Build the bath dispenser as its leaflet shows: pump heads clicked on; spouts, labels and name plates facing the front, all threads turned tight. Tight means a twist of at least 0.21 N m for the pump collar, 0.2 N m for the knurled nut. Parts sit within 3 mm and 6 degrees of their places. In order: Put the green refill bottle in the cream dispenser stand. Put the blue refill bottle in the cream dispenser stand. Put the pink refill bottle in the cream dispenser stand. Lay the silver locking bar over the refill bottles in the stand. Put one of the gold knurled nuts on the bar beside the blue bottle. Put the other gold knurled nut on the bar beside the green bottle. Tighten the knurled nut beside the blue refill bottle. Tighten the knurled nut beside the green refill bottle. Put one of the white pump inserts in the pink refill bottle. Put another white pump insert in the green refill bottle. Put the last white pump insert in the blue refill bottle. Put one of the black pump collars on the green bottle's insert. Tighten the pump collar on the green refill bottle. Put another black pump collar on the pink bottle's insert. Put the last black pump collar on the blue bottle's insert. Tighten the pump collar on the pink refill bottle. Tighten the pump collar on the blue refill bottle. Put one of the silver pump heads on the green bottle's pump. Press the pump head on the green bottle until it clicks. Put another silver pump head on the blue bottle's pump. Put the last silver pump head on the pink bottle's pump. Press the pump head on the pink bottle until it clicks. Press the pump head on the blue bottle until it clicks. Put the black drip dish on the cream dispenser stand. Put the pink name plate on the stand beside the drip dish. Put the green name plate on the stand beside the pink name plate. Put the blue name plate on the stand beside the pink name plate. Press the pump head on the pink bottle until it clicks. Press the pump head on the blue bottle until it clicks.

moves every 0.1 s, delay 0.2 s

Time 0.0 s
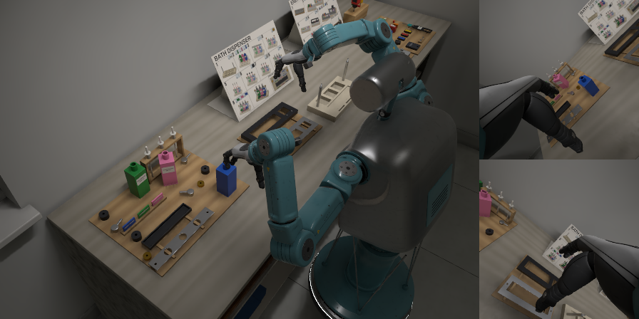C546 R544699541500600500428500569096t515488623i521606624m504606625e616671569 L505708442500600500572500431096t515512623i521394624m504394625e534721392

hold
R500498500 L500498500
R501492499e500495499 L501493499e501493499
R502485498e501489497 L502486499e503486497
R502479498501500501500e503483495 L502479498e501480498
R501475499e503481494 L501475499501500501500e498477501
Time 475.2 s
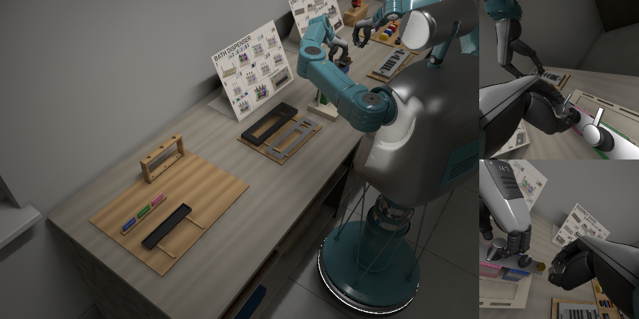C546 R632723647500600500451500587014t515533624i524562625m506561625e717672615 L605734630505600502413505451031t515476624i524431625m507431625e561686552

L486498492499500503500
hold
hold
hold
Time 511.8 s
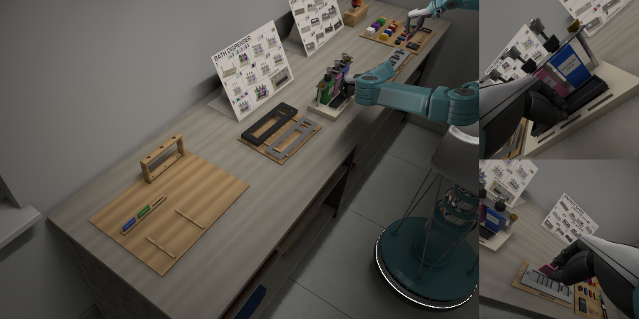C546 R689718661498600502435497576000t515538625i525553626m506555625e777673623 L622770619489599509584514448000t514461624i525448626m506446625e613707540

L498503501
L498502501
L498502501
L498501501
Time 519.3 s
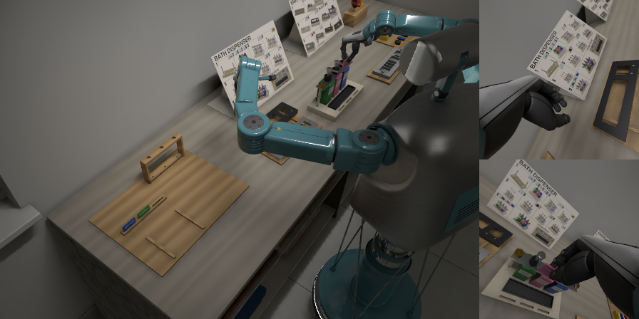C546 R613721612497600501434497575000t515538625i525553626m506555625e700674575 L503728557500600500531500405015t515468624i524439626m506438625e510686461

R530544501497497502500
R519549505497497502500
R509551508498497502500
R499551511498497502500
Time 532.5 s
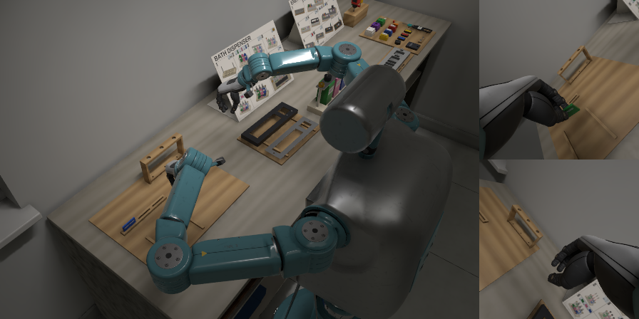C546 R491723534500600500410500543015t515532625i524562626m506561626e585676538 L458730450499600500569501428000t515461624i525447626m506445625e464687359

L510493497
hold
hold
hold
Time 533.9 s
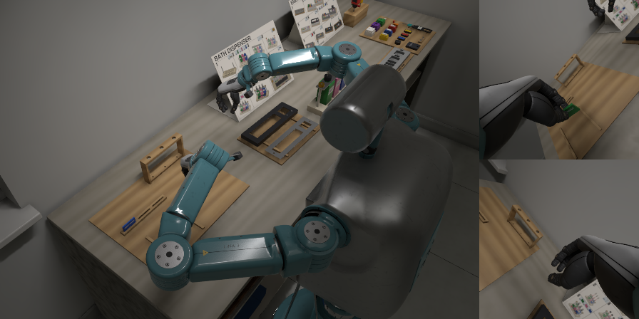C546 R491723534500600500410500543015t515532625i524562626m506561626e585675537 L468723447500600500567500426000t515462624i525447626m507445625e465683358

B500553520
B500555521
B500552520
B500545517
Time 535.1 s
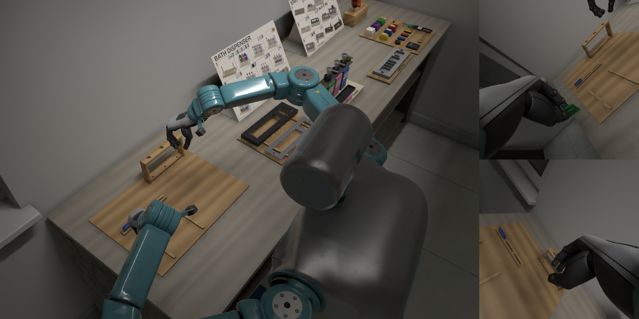C546 R451723485499600500405499532015t515532625i524562626m506561626e544676499 L439722396500600500576500435000t515462624i525447626m507445625e446683306

L501500501 B509551520
B508543517
B505531512
B502516506
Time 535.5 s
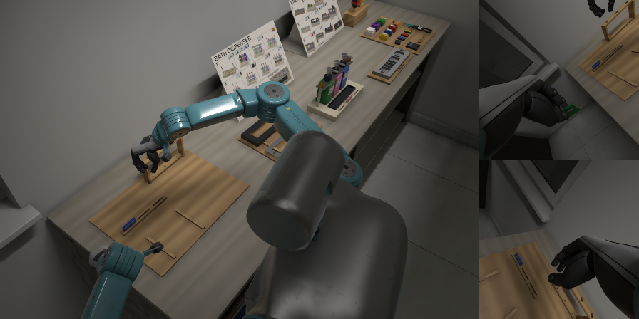C546 R429723459500600500403500525015t515532625i524562626m506561626e521675480 L422723369500600500580500440000t515462624i525447626m507445625e435683281

hold
hold
hold
hold
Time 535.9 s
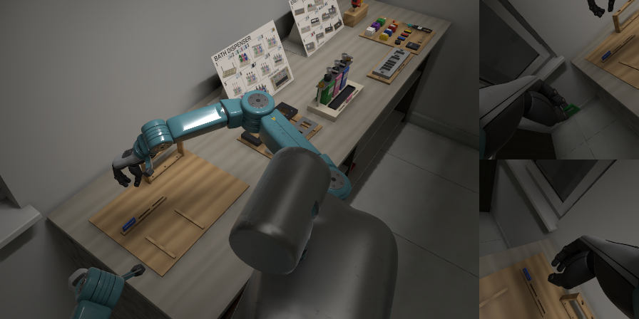C546 R421723448500600501403500523015t515532625i524562626m506561626e512675471 L417723358500600500581500441000t515462624i525447626m507445625e432683271

hold
hold
R499502500i500499500
R496512499500503500500t500499500i500501500m500501500
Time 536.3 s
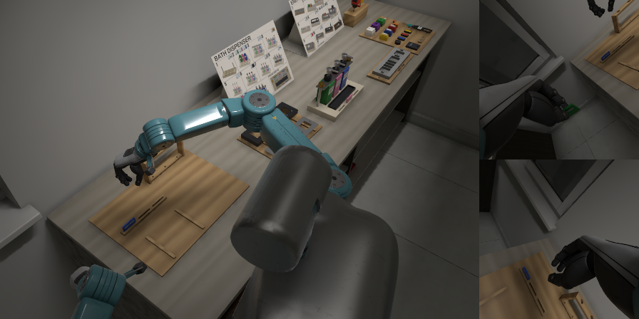C546 R421723449500600500403500523015t515532625i524562626m506561626e513675472 L417723359500600500581500441000t515462624i525447626m507445625e432683271

R492523499500507500500i500501500
R487535498500511499500i500501500
R484544498499513499500
R483549498499514500500
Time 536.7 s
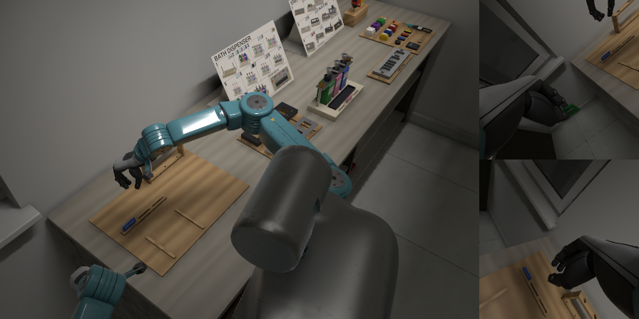C546 R419728449500600500404500528016t515532625i524562626m506562626e511677471 L417723359500600500581500441000t515462624i525447626m507445625e432683271

R484549498500514500500
R486550498500514500500
R487548498500513500500
R491541499500510500500
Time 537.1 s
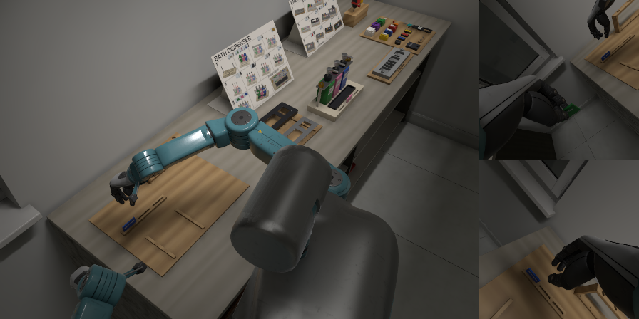C546 R413748448501600499411501546016t515531625i524563626m506562626e501687464 L417723359500600500581500441000t515462624i525447626m507445625e432683271

R495531499500507500500
R499517500 Li499503499m499504498
hold
hold
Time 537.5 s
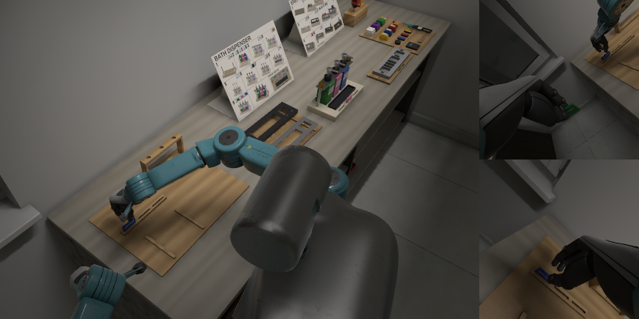C546 R409765447502600498420502559016t515531625i524563626m506562626e495697456 L417723359500600500581500441000t515462624i525447626m507445625e432683271

R500500500
R500501500
R500506500
R500512500
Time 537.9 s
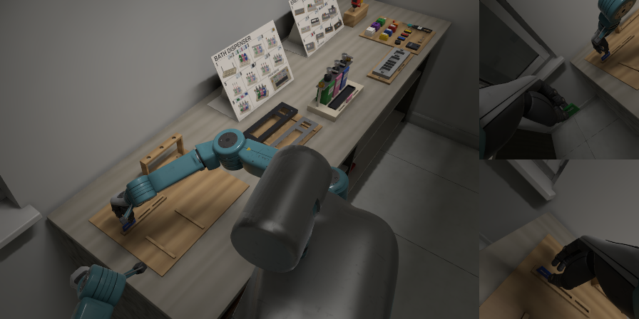C546 R409767447501600499420502560016t515531625i524563626m506562626e495697456 L417723359500600500581500441000t515462624i525447626m506446625e432683271

R500514499
R500513500
R500509500
hold
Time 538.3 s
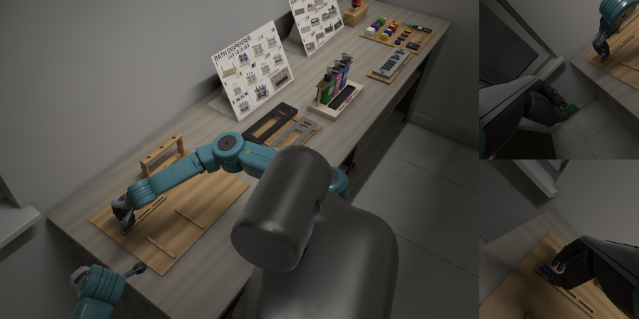C546 R409771447501600499420502560016t515531625i524563626m506562626e495699455 L417723359500600500581500441000t515462624i525447626m506446625e432683271

hold
hold
Rt500507500i500495500m500494500
hold
Rt500507500i500494500m500494500
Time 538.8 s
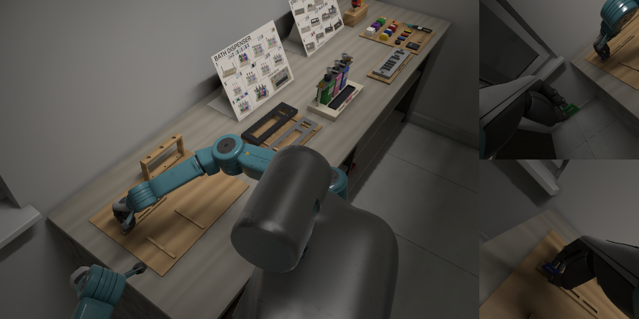C546 R409773447501600499420502560016t515531625i524562626m506562626e494701454 L417723359500600500581500441000t515462624i525447626m506446625e432683271

Rt500506500i500494500m500494500
Rt500506500i500494500m500494500
Rt500502499i500494499m500499499
Rt501507498i499498499m500498498
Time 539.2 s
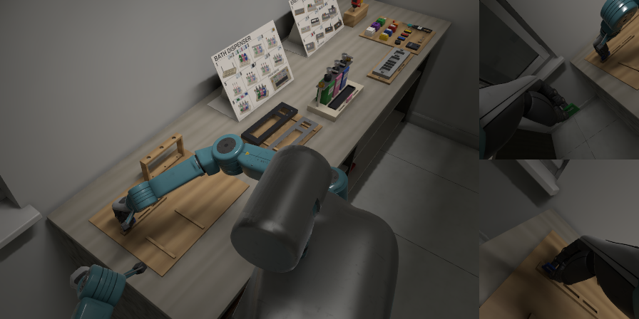C546 R409773447501600499420502560002t515538625i524556626m506555626e494701454 L417723359500600500581500441000t515462624i525447626m506446625e432683271

Rt501510496i499498498m500497497
R500494500i499499499
R500482500t501508497
R503469503500498501500i499496499
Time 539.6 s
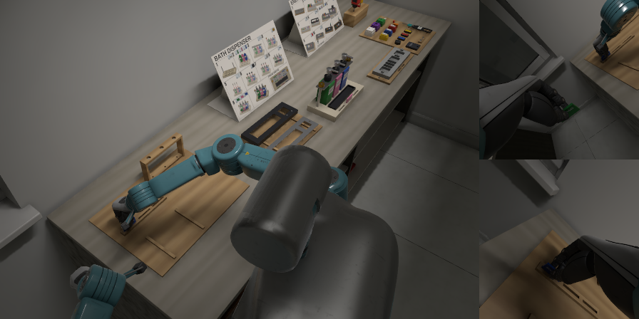C546 R409773447501600499420502560000t515540625i524555626m506555626e494701454 L417723359500600500581500441000t515462624i525447626m506446625e432683271

R509460507500496500500
R513455510500495500500
R515453512500494500500
R517454513501494500500
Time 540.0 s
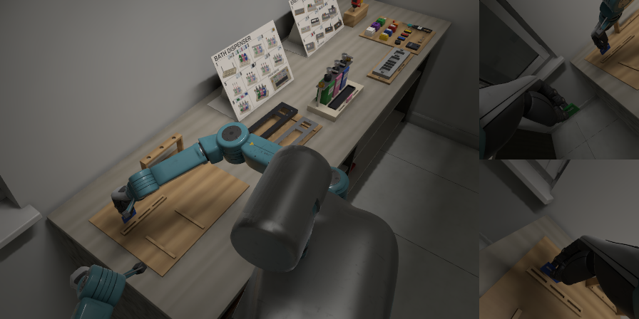C546 R411759449501600499418501557000t515540624i524555626m507555625e497694459 L417723359500600500581500441000t515462624i525447626m506446625e432683271

R517455513501494500500
R517455514500494500500
R518455514500494500500
R517461513500494500500
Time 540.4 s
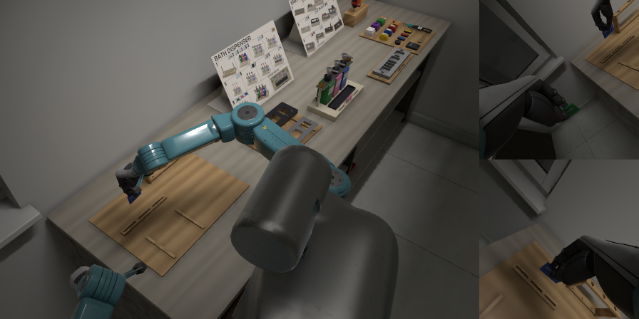C546 R418739455500600500413500549000t515540624i524555626m507555625e507684468 L417723359500600500581500441000t515462624i525447626m506446625e432683271

R513468510500495500500
R508479507
R504491503
hold
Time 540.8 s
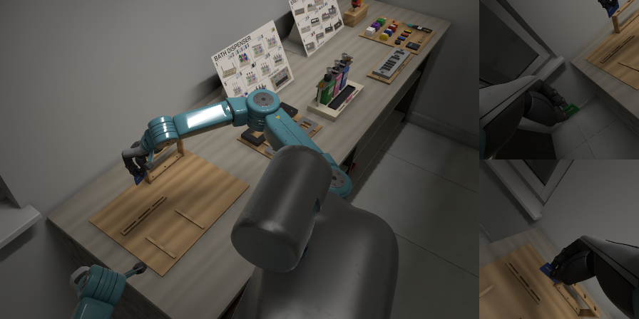C546 R425724459499600500409499542000t515540624i524555626m507555625e516677474 L417723359500600500581500441000t515462624i525447626m506446625e432683271

hold
R499500500
B500499500
B499496500
Lt500494498m500503499 B497492500
B496488500
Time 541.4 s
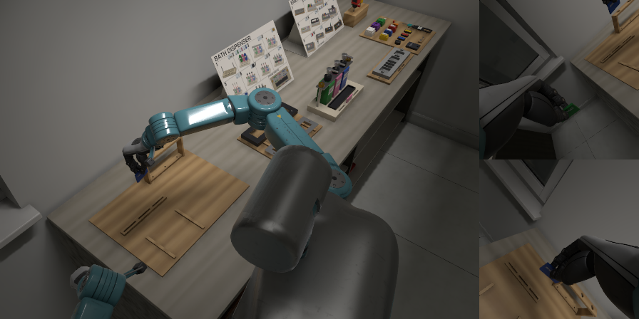C546 R425723460500600500409500542000t515540624i524555626m507555625e517676474 L417723359500600500581500441000t515462624i525447626m506446625e432683271

B495484500
B493480500
B492477500
B491473500
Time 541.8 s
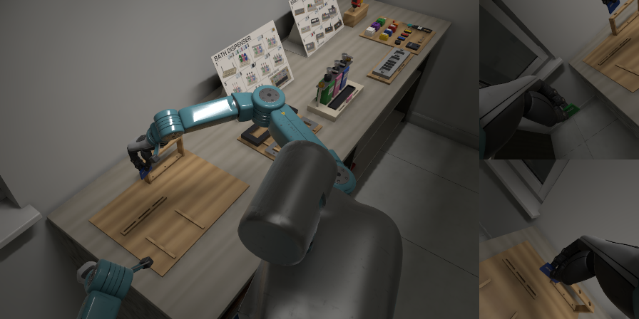C546 R429722464500600500409500542000t515540624i524555626m507555625e520676478 L420723363500600500581500441001t515462624i525447626m506445625e436683275

B490469500
B489466500
B487462500
B486459500
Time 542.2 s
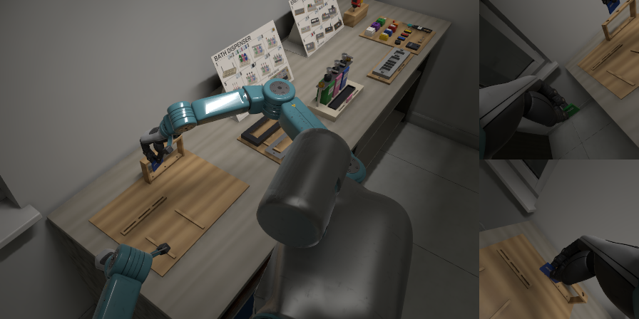C546 R437723473500600500409500542000t515540624i524555626m507555625e529676487 L429723372500600500581500441001t515462624i525447626m506445625e444683284

B485456500
B484453500
B484450501
B483447501
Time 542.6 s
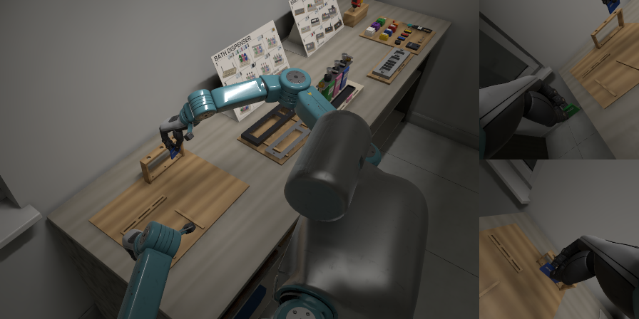C546 R450723487500600500409500542000t515540624i524555626m507555625e542676501 L442723386500600500581500441001t515462624i525447626m506445625e457683298

B481445500
B480442500
B480440500
B480438500
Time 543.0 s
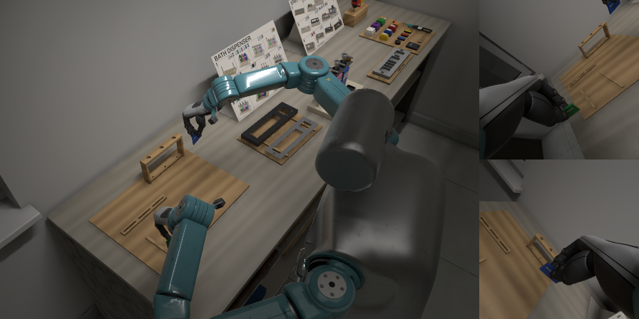C546 R467723504500600500409500542000t515540624i524555626m507555625e559676519 L459723404500600500581500442001t515462624i525447626m506445625e474683316

Rt500507498m500497499 B479437500
B478435500
B478433500
B478432500
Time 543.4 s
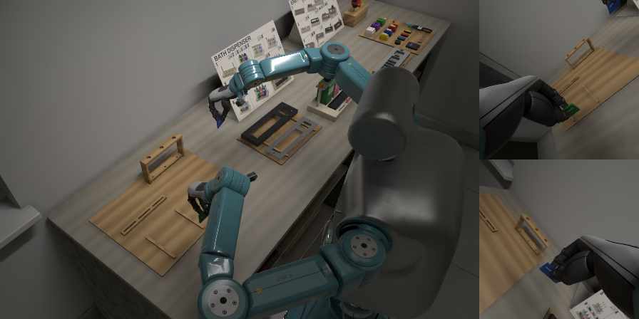C546 R486723526500600500409500542000t515540624i524555626m507555625e578676540 L479723425500600500581500442001t515462624i525447626m506445625e494683337

B477431500
B477431501
B477430501
B476430500
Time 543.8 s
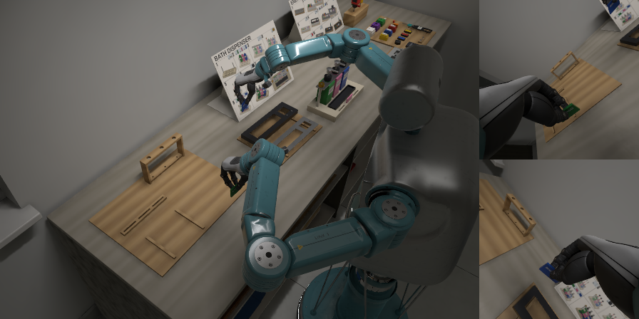C546 R508723549500600500409500542000t515540625i524555626m507555626e600676563 L500723448500600500581500442001t515462624i525447626m506445625e516683360

B476430500
B477430500
B477430500
B477431500
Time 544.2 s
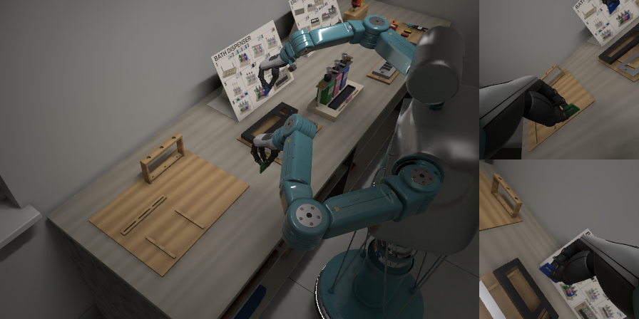C546 R531723573500600500409500542000t515540625i524555626m507555626e623676587 L523723472500600500581500442001t515462624i525447626m506445625e539683384

B477432500
B478434500
B478435500
B479436501
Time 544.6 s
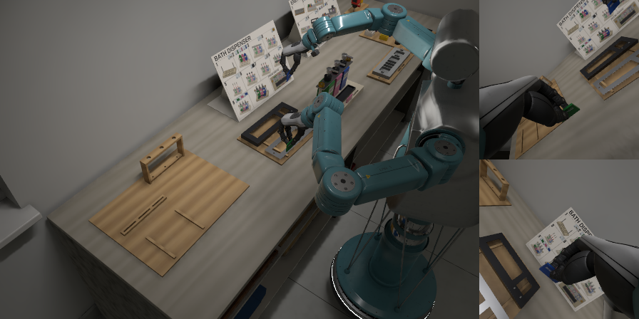C546 R553723597500600500409500542000t515540625i524555626m507555626e645676611 L545723496500600500581500442001t515462624i525447626m506445625e561683408

B479437501
B480440500
B480442500
B481444500
